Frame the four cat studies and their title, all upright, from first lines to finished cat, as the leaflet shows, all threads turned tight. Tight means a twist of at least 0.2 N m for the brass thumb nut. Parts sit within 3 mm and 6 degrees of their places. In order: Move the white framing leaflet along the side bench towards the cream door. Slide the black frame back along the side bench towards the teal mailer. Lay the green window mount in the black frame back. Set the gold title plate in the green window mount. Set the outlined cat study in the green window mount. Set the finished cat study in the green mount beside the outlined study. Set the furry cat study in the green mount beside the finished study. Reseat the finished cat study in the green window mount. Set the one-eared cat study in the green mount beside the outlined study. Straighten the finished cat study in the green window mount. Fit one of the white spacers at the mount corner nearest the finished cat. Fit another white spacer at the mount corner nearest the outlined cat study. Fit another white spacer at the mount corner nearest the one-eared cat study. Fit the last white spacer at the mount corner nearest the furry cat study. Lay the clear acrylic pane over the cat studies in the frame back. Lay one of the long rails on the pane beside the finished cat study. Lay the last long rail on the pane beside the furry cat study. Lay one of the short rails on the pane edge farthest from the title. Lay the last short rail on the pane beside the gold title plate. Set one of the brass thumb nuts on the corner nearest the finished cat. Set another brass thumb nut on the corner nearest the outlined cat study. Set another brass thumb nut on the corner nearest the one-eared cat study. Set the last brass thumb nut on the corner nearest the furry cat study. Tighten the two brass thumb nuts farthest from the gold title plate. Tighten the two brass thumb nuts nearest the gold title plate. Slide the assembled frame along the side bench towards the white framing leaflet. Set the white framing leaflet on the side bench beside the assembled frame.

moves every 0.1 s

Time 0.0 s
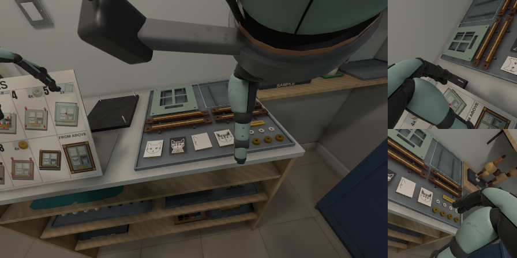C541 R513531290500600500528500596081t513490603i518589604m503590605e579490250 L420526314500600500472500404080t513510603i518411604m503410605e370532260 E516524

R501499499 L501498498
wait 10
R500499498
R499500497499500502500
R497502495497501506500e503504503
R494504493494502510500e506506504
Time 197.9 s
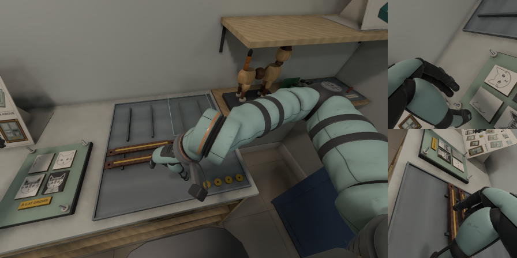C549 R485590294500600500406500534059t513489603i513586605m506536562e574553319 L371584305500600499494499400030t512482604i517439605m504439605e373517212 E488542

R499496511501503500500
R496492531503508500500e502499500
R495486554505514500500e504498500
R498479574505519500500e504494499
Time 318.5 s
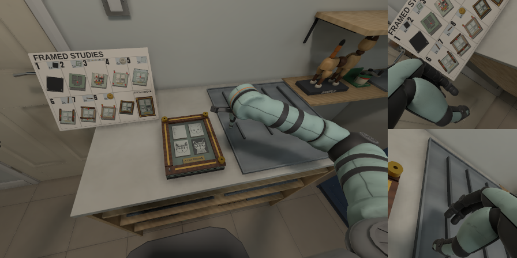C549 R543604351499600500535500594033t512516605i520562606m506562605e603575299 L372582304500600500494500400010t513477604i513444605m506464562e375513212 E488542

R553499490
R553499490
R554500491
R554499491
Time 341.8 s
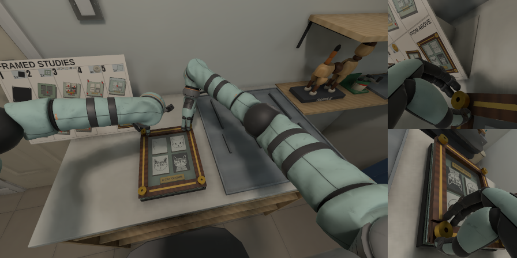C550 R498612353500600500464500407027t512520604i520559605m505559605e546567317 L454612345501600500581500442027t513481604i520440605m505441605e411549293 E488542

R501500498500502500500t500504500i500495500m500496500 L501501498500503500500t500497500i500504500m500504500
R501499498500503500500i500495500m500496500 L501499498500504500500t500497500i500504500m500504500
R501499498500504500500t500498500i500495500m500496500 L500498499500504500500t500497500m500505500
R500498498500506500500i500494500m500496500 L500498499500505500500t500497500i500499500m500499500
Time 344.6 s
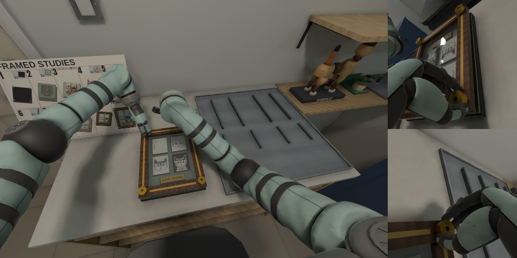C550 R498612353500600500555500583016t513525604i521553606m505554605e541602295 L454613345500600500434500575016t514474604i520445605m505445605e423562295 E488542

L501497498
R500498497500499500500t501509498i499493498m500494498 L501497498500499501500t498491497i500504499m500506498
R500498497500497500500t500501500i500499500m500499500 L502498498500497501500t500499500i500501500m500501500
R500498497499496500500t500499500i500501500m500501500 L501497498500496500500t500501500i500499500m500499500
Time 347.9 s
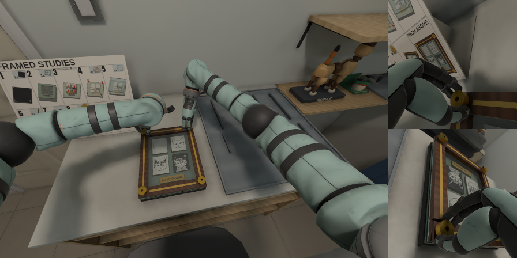C550 R498612353501600500462500407019t513523605i520555605m506555606e545568317 L454612345500600499579500439020t513477605i520445606m505444605e410559291 E488542

R501499498500505500500t500503499i499499499m500497498 L500499499500505500500t500501500m500505500
R501499499500506500500t501511497i499496499m499493497 L500498499500506500500t500495499i499505499m500502499
R501498499500515500500t502516495i499495498m499491497 L500499499500515500500t501488497i499509498m500505498
R501498498501534500500i499494498 L501499498500534499500t500486496
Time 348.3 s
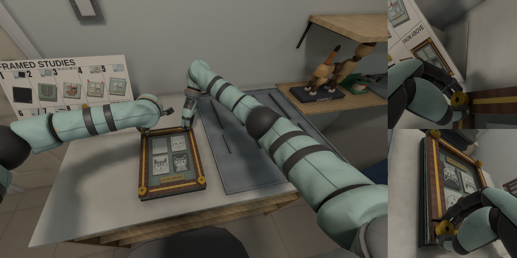C550 R498613353501600500454500411018t513523604i520554605m506554605e549570317 L454612345500600499573499432019t513477605i520446606m505445605e407560290 E488542

R501498498501548500500t501515496i499493498m500491497 L501499498500548499500t500486496m500505498e466510477
R501498498500553500500t501517495m500490496e544529486 L500499498500553500500t501485495i498508497m500506497
R501499498500554501500t502519494i498492498m500489496 L500498498501554500500t501484495i498510497m500508497
R501499499500554501500 L499498498501554499500t501483494
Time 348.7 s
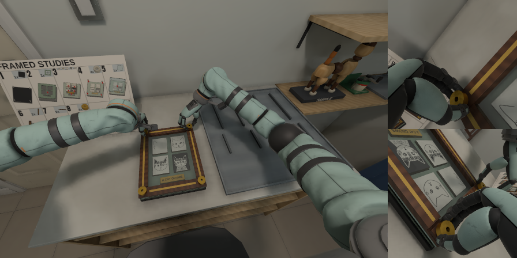C550 R498613353502600500404502472017t512524604i520553605m506554606e569582311 L454613345499600499502499400016t513475604i520446606m505445605e393563280 E488542

R501498499500554501500 L499499498500555499500
R501499498500554501500e520513487 L499499499500554500500
R501499498500554500500 L500498499500553499500
R500499498500554500500 L500498499500554499500
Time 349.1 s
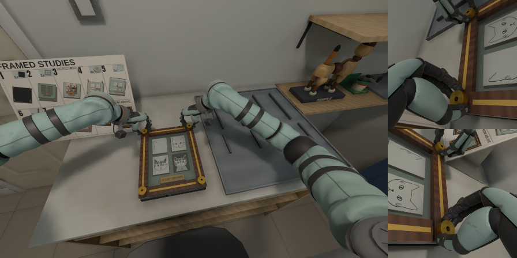C550 R498613353501600499414501551017t512525604i520554605m506555606e579587306 L454613345498600499429498430016t513474604i520446606m505445605e388562276 E488542

R500499498500554500500e489509498 L500498500500554499500
R500499498500554500500 L500498499500554499500
R500499498500554500500 L500498499500554500500
R500499498501554499500 L500498499500554500500
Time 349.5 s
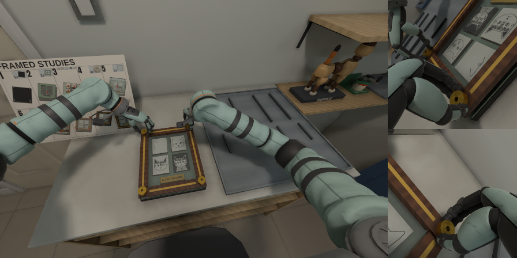C550 R498613353499600498478501597017t512525604i520554605m506555606e571591305 L454613345500600500400500504016t513474604i520446606m505445605e399565283 E488542

R500499498500554499500e445518492 L501498499500554500500
R500498498500554499500 L501498499501554501500
R499498498500544498500 L501498498501543501500e554494521
R499499497501522498500 L501498498500522501500
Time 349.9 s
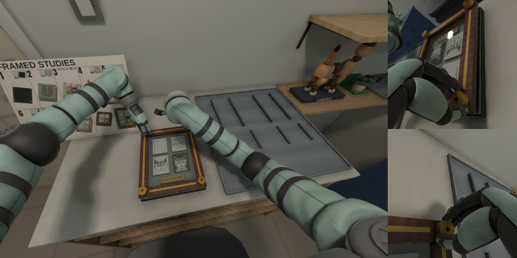C550 R498613353498600499551502586017t513524604i520553605m506554606e546600298 L454613345501600500430501571016t514475604i520446606m505445605e421563294 E488542

R499499497501506499500
hold
L500498498501500501500
hold
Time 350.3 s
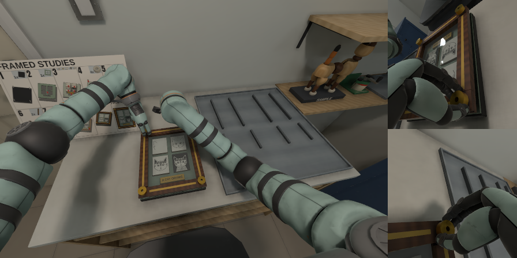C550 R498613353498600500555501583017t513525604i520553605m506554606e543601297 L454613345500600500434500575016t514475604i520446606m505445605e423562295 E488542

hold
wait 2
L500498497t499484494
R500498498
hold
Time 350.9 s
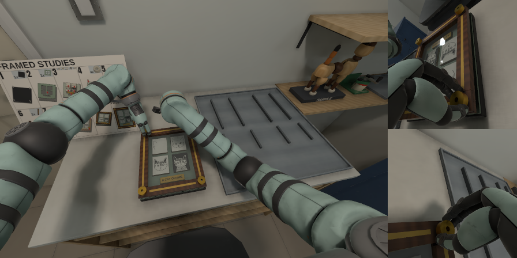C550 R498613353499600500555501583017t513525604i520553605m506554606e543601297 L454613345500600501434500575016t513475604i520447606m505445605e423563295 E488542

Rt501515495i500493497
Rt501513496i500494498m499490496
Rt501511497i499495499m499492497 Lt501486496i499507497m500506497
R500498497500498500500t500504499i499498500m500497499 L501498498500498500500t500495499i500503499m500503499
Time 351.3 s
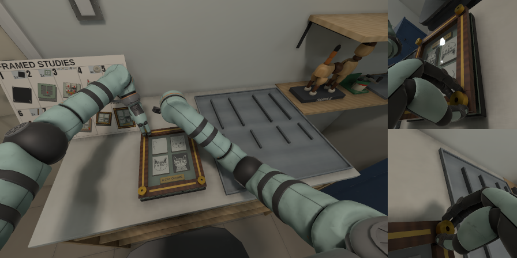C550 R498613353499600500555501583017t513524604i520553605m506554606e543601297 L454613345500600501434500575016t512475604i520447605m505445605e423563295 E488542

R501498497500496500500t500499500i499500500m500501500 L501498498500496500500t500501500i500499500m500499500
R501498498500496500500i500501500 L501497498500496500500t500501500i500499500m500499500
R500497498500494500500t500498500i499501500m500501500 L501497498500493500500t500501500i499498500m500498500
R501493498500476500500t499498500i500502500m500502500 L501494498500476500500t500502500i500498500m500498500
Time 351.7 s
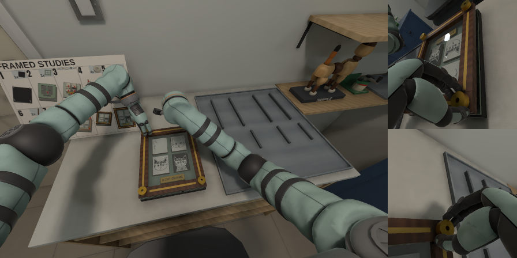C550 R498612353499600500545501589022t513523604i520556606m506557607e546600299 L454612345500600500425500566021t512478604i520445605m505444605e421563294 E488542

R501490499500457500500t499495500i500504500m500506500 L500490498500457500500t500504500i500494500m500495500
R501492499499448500500t500495500i500506499m500506499 L500492498500448500500t500505500i500492500
R501495499499445500500t500496500i500504500m500504499 L499496498500445500500i500495500
R501497499500444501500 L499498498501445499500
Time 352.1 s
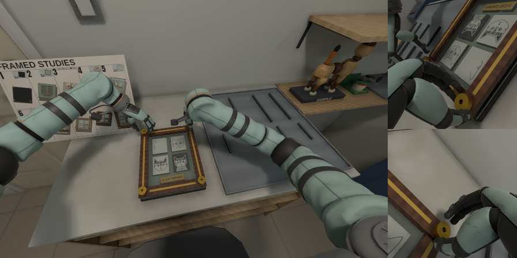C550 R498610353500600499480501598031t513518604i520561605m506562606e570590306 L454610345498600500400498505031t512482604i520438606m505439605e400567284 E488542

R501498499500444501500m499500500 L500499499501445499500m500499500
R502498500500445501500 L501499499501445499500
R502498501500446501500e506493502 L501498498500446499500
R501498501500445501500m500499500 L501498498500446499500t501500500
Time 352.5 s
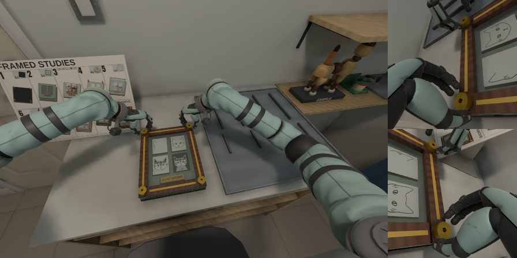C550 R499610353502600499409502541032t513517604i520561606m505562606e579586307 L454610345499600499436498423032t512483604i520438606m505438605e388564275 E488542

R500498500499445501500 L501499499500445500500
R500498500500446501500 L500498500501445500500
R500498499500445501500 L500498500501445500500
R500498499500445500500 L501498499501445500500
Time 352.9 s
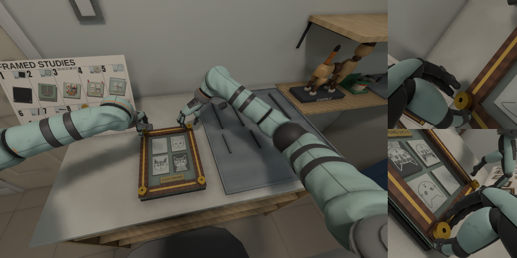C550 R499610353501600499408501461032t513517604i520561606m505562606e569580312 L454610345500600499513499401032t513483604i520438606m505438605e392563279 E488542

R500498499500446500500 L501498499500445500500
R499500498500446500500 L500500500500445501500
R499502498501448500500 L500502499500448502500
R500501498501466500500 L500501499500466502500
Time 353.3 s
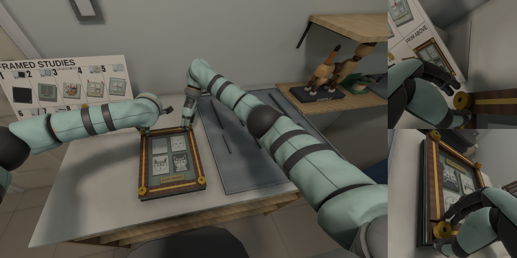C550 R498611353500600500461500408032t513517604i520561606m505562606e548569317 L454611345501600500578500438032t513483604i520438606m505438605e408560290 E488542

R501499498501487499500 L501499499500487501500
R501498497 L501498498
hold
Rt500502500i500496500m500497500 Lt500498500i500503500m500502500
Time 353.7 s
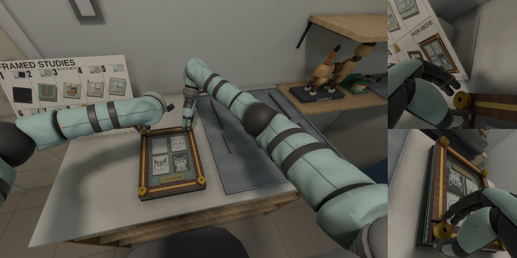C550 R498611353501600500466501406031t513517604i520561606m505561606e545567317 L454611345500600500582500442032t513483604i520438606m505438605e410559291 E488542

R501500498500502500500t500505500i500494500m500494500 L500500499499501500500t500495500i500506500m500505500
R500502498500503500500i500493500 L500502499499502500500i500506500
R501502498t500505500i500493500m500494500 L500502498500502500500t500496500i500506500m500505500
R501500498500502500500t500502500i500493500m500494500 L500500498500502500500t500496500i500506500m500505500
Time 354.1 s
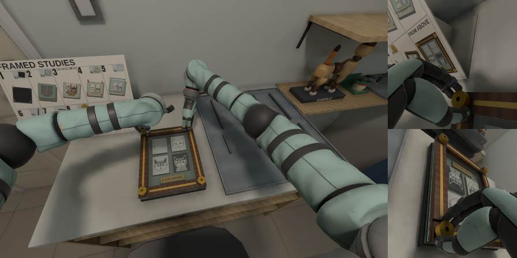C550 R498612353501600500463500407020t513522605i520554606m505555606e545568317 L454612345500600499580500440022t513478604i521444606m505444605e410560291 E488542

R501499498500504500500t500499500m500494500 L500499498500503500500i500501499m500505500
R501499498500505500500t500504499i500497499m500498499 L501499498500504500500t500496500i499500499m500505500
R501499498500505500500t501512497i499494497m500496497 L501499499500506500500t500498500i499505499m500501500
R501499499500508500500t502519495i498492497m500493496 L501499499500509500500t500492498i498510498m500504498
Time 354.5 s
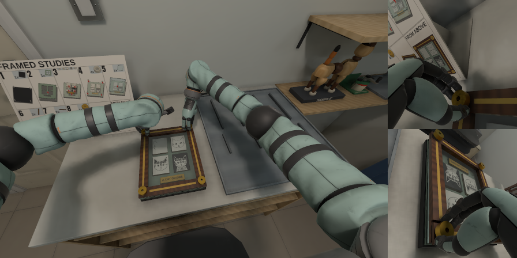C550 R498613353501600500456500410018t513522604i520552605m506553605e548569317 L454612345500600499575500434019t513477605i520444606m505446606e409561290 E488542

R501498499500525500500t502520494i498491497m499492496 L501499499500524500500t501485495i498513497m500507496
R501498498500543500500i498490497m499491496 L501499498500543500500t501482494i498513496m500508496e470511480
R501498498500551500500e544528488 L501499497500552500500t501483494
R501498499500554500500 L500498498500554500500
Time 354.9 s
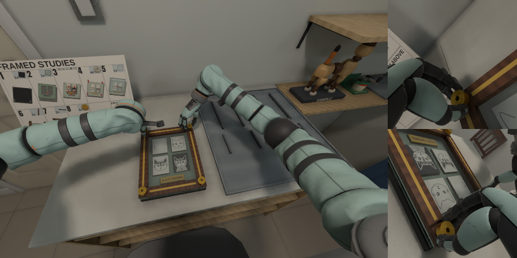C550 R498613353502600500417501445016t512524604i520551606m505553605e563577314 L454613345499600499532499405016t513474604i521445606m505446605e398564283 E488542

R501498499500554500500 L500498498500554499500m500509496
R501498499501554501500 L500499498500555499500t502485495
R501498499501554501500 L500499497500555499500
R501498498500554501500e516511489 L500498497501554500500
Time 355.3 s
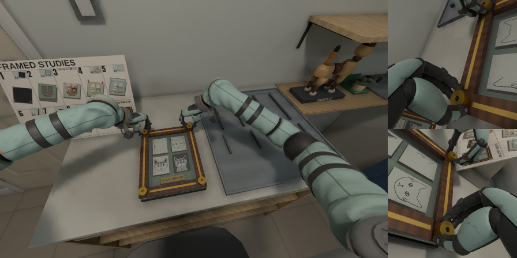C550 R498613353501600499406501533016t512524604i520552606m505554605e578584307 L454613345499600499444498417016t512474604i521445606m505446605e388563275 E488542

R501499498500554500500 L500498498501553500500
R501499498500554500500 L500498499500553499500
R501498498501554500500 L500498499500554499500
R501498499501554500500e472511501 L500498498500554500500
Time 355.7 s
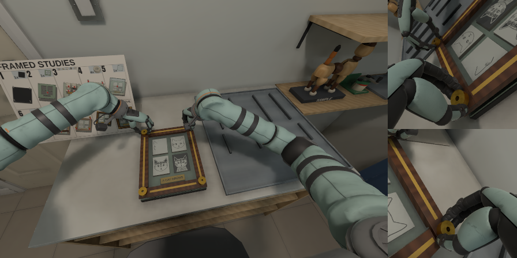C550 R498613353500600498450501586016t512525604i520552606m505554605e577587306 L454613345499600500404499474016t513474604i521445606m505446605e393566279 E488542

R501498498500554500500 L500498498500554500500
R501498498500554499500 L500498498500553500500
R500498498501550499500 L500498498500549500500
R500498498501544499500 L500498498501544501500
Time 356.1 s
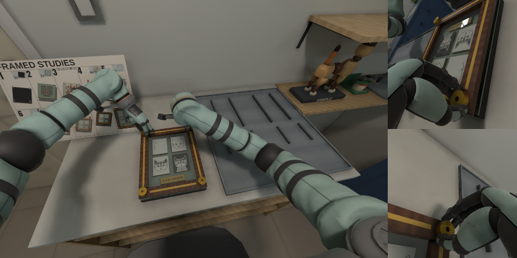C550 R498613353498600499526501597016t513524604i520552606m505554605e559594304 L454613345501600500413501550016t512474604i521445606m505446605e412564290 E488542

R500498498500535499500e441524474 L499498498501535501500
R500498497500519498500 L499498498500519501500t503487496i498511497m500508497
R500498496500506498500 Lt503490497i498509497m500507497
R500498497 Li498510497
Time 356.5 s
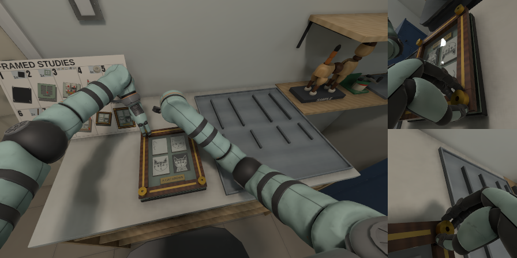C550 R498613353498600500556501583016t513524604i520552606m505554605e542601296 L454613345501600500434501576016t513475604i521445606m505446605e423562295 E488542

Ri498488495 Lt502487496i498511497m500508497
R500498497500499499500t501511497i499493498m500494498 L499498497t501492498i499507498m500505498
R500498497500497499500t500502500i500499500m500499500 L499498497501497501500t500499500i500501500m500501500
R501498497500496499500t500499500i500501500m500501500 L500498498501495501500t500501500i500499500m500499500
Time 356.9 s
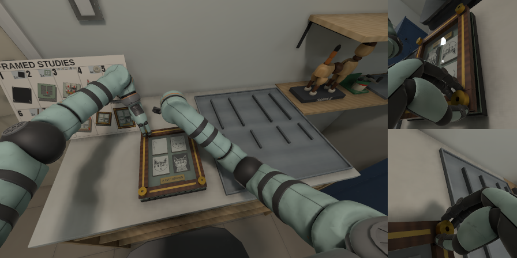C550 R498613353499600500554501584018t514523605i521553606m505554606e543601297 L454613345500600501433500574018t512476604i521445606m505446605e422562294 E488542

R501498497500495500500t500499500i499501500m500501500 L499497498500494500500t500501500i500498500m500498500
R500496498500487500500t499498500i499502500m500502500 L499496498500487500500t500501500i500498500m500498500e489507495
R500492498500468500500t499497500i499502500m500502500 L500493498500468500500t500502500i500497500m500497500e468512486
R501490498499452500500t499493500i500508499m500507499 L500491498500452500500t500506500i499494500m500494500
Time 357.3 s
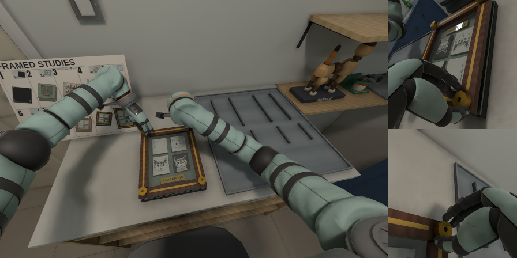C550 R498611353499600500523500597024t513521605i520557606m505557606e555596303 L454611345499600501412499547023t512478604i521442606m505442605e414565291 E488542

R501493498499446500500t500496500i500507499m500505500 L500493498500446500500i499495500m500495500
R501496499500444500500t500497500i500505499 L500497498500445500500i499497499
R501497499500444500500i500501500m500501500 L500498498501445499500i499500499
R501498500500445501500 L501498498501444499500
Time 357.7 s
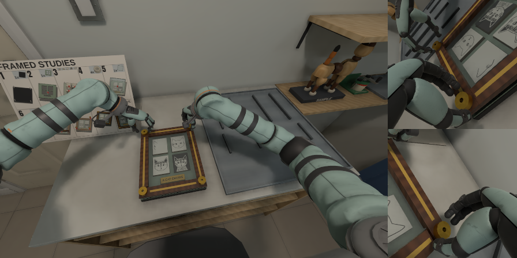C549 R498610353501600499452501588032t513517605i520562605m505562606e576588306 L453610345498600500403498477031t512482604i520438605m505438605e395568280 E488542

R501498500499445501500e513494500 L501499498501445499500
R501498500499445501500 L501499499501446499500
R500498501500445501500 L501498499500446499500
R500498501500445501500 L501498499500446499500
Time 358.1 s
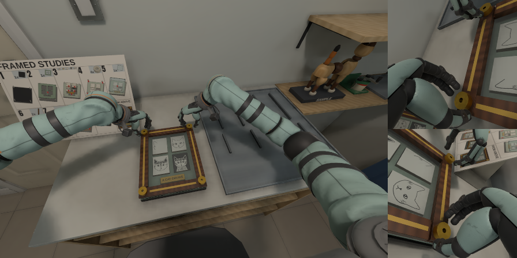C550 R499610353501600499401501514032t513517605i520562606m505562605e578584308 L454610345499600498460498408031t512482604i520438605m505438605e388564275 E488542

R500498500500446501500 L501498499501445500500
R500498499500446501500 L501498499501444500500
R500498498500445500500 L500498500501445500500
R499499498500445500500 L500499499500445500500
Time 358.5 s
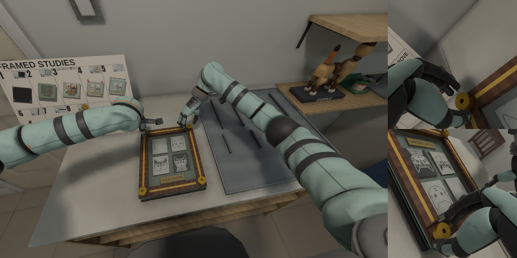C550 R499610353501600499423500437032t513517605i520562606m505562605e563576314 L454610345501600499541499409031t512482604i520438605m505438605e397563283 E488542

R499501499500446500500 L501501499499445501500
R500501498501454500500 L501502499500454502500e537484523
R500500498501475499500 L500500499500475502500
L500498498
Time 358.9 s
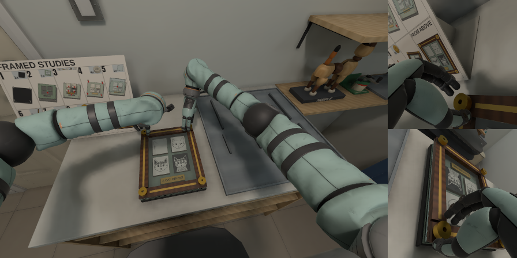C550 R498611353500600500465500406032t513517605i520562606m505562605e545567317 L454611345500600500581500442031t512482604i520438605m505438605e410558291 E488542

hold
L501498498500500500500
hold
L500499499
R501498498
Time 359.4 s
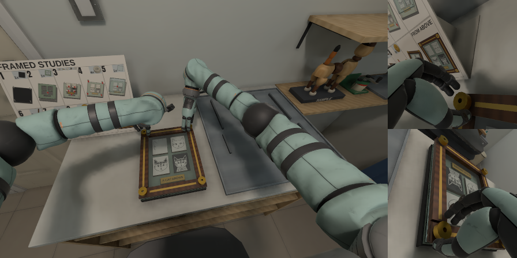C550 R498612353501600500465500406032t513517605i520562606m505562605e545567317 L454612345500600499582500442031t512482604i520438605m505438605e411558291 E488542

hold
L500499499
hold
hold
R500500498500500501500t500502500i500498500m500498500 L501500498500501500500t501499500m500502499
